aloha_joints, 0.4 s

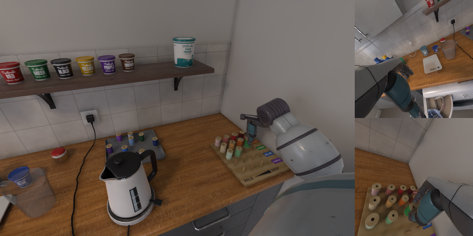R joints -11 45 47 116 31 -90 37, 392 -751 110, 0 0 -100, 59 -81 0, 11, tips 22 36 153, 23 79 155, 9 56 78. L joints 9 66 34 134 72 -98 29, 447 455 327, 0 0 -100, -100 0 0, 119, tips 21 14 152, 30 -130 154, 6 -130 154. Torso joints 553. Base. Head -39 32. Camera 118 -57 632, 66 -54 -52, -64 -77 0
[0.156, 1.153, 0.599, 2.346, 1.257, -1.713, 0.502, 1.00, 0.021, 0.014, 0.152, 0.030, -0.130, 0.154, 0.006, -0.130, 0.154, -0.199, 0.786, 0.812, 2.016, 0.540, -1.569, 0.647, 0.10, 0.022, 0.036, 0.153, 0.023, 0.079, 0.155, 0.009, 0.056, 0.078, 0.553, 0.000, 0.000, 0.000, -0.689, 0.551]

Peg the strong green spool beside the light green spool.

[0.156, 1.154, 0.598, 2.346, 1.257, -1.713, 0.502, 1.00, 0.021, 0.014, 0.152, 0.030, -0.130, 0.154, 0.006, -0.130, 0.154, -0.203, 0.771, 0.799, 2.008, 0.526, -1.546, 0.645, 0.00, 0.023, 0.044, 0.151, 0.024, 0.072, 0.153, 0.009, 0.056, 0.078, 0.553, 0.000, 0.000, 0.000, -0.688, 0.551]
